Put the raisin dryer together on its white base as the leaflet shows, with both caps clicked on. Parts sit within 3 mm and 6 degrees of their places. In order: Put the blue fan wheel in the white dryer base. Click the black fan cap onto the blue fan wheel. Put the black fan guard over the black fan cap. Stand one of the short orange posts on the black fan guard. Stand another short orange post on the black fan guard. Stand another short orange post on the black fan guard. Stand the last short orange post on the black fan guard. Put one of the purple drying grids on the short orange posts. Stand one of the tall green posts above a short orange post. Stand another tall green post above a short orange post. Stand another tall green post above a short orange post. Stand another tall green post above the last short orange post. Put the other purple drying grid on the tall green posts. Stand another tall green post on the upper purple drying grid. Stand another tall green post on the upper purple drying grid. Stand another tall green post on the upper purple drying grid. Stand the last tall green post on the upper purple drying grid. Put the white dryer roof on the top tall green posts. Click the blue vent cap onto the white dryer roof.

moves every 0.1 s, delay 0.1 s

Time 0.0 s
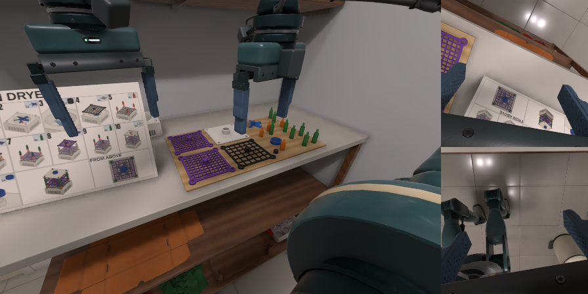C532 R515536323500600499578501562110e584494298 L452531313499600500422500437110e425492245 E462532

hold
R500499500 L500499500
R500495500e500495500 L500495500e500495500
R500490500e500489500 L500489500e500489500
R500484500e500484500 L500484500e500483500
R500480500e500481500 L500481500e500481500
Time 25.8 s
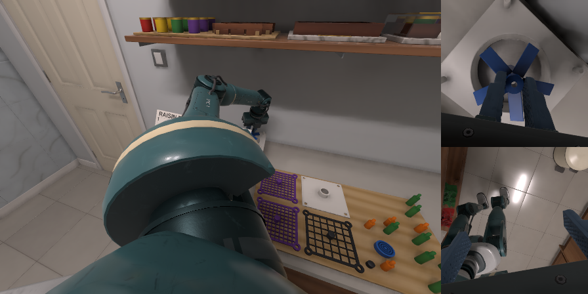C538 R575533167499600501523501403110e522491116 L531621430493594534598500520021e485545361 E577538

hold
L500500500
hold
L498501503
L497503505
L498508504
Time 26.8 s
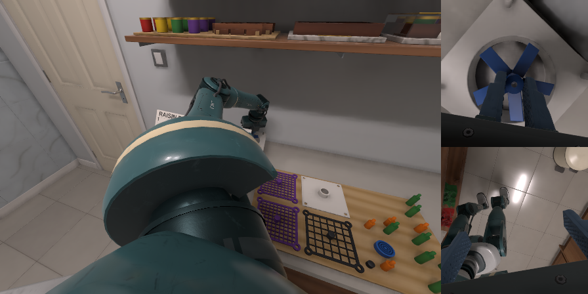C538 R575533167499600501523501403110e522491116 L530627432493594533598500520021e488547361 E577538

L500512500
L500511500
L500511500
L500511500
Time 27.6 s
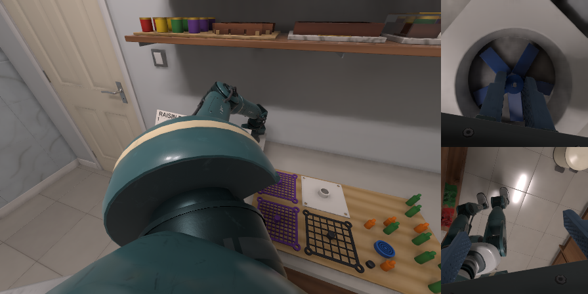C538 R575533167499600501523501403110e522491116 L530637432493594533598500519021e494550361 E577538

hold
hold
L500502500500500500514
hold
hold
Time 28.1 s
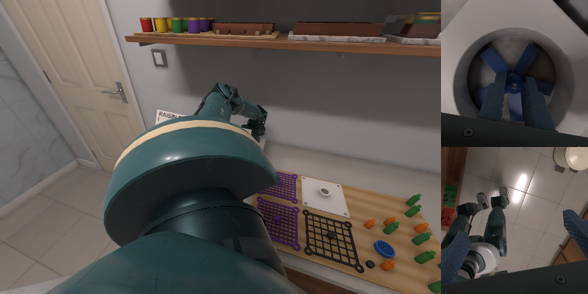C538 R575533167499600501523501403110e522491116 L530638432493594534598500519021e495551361 E577538

L500501500
L500498499
L500489499
L501479499500500500496
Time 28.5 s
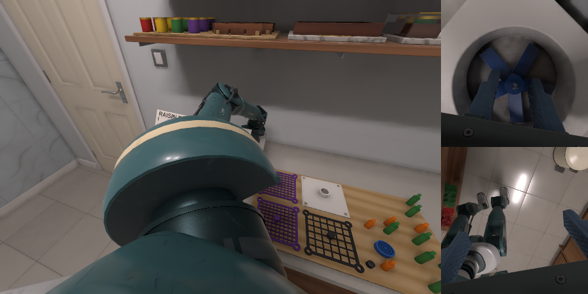C538 R575533167499600501523501403110e522491116 L530638432493594534598500519035e494551360 E577538

L504469492500503500500
L509467482500506500500
L516475467500511500500
L523487455500515500500
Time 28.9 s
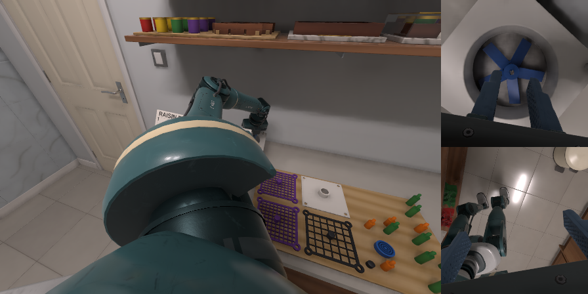C538 R575533167499600501523501403110e522491116 L533626426495594534599500514031e483545361 E577538

L526494449500517500500
L527496448499517500500
L526496448499517501500
L526496447499517500500
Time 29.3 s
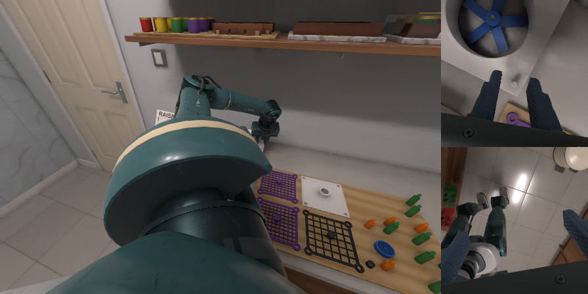C538 R575533167499600501523501403110e522491116 L543623408503594535600500493031e477545360 E577538

L526496447500517500500
L526497448500517500500
L526498447499517500500
L526498447499517500500e516496502
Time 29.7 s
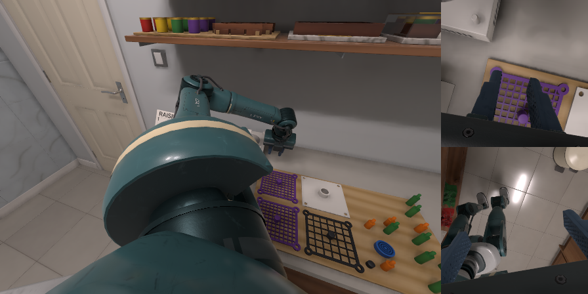C538 R575533167499600501523501403110e522491116 L555621384512594533594500465031e479545361 E577538

Re500499499 L526499448500517500500e521494501
L526500447500517500500
L526501448499517500500
L526502447499517500500
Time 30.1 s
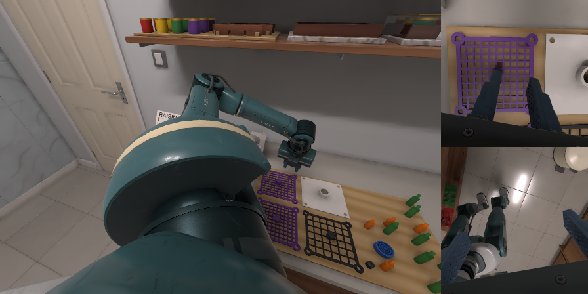C538 R575533167499600501523501403110e522491116 L566621362519594529582500443031e489544361 E577538

Re500501500 L525503447499517500500e535495497
L526504446500517500500e539494495
L526504447500517500500e541496492
L525506447500517500500e541499490
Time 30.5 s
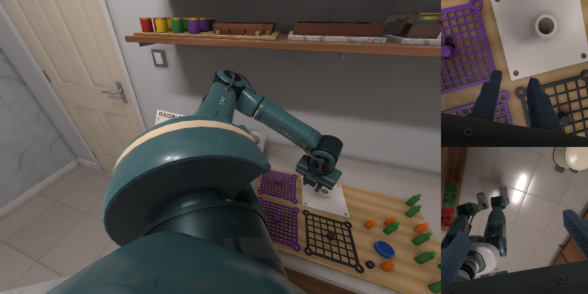C538 R575533167499600501523501403110e522491116 L576622343525594524568500427031e500542360 E577538

L525506448499517500500e541500487
L525506447499517500500e542501484
L526506446500517500500e543502481
L525506447500517499500e542503477
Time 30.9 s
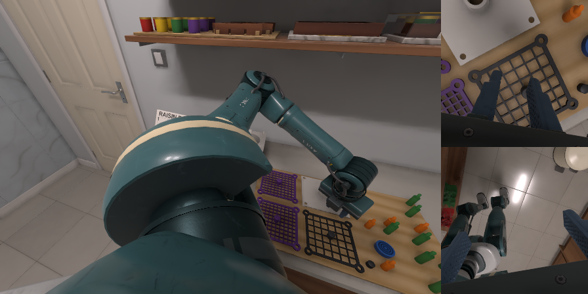C538 R575533167499600500523501403110e522491116 L587624321530594517549500413031e518541355 E577538

L524506450499516499500e537504477
L521506455499515500500e533505477
L517504463500512500500e526503480
L512503474500508500500e518502485
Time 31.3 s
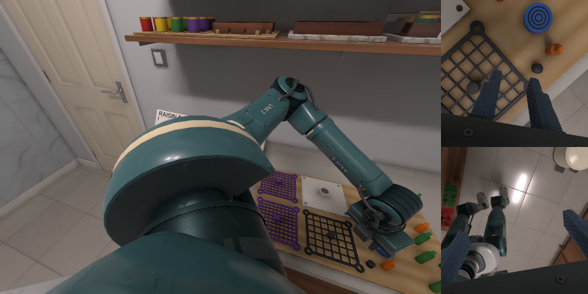C538 R575533167499600500523501403110e522491116 L598627298533594508525500403031e537543343 E577538

L506502487500504500500
L502500496
hold
hold
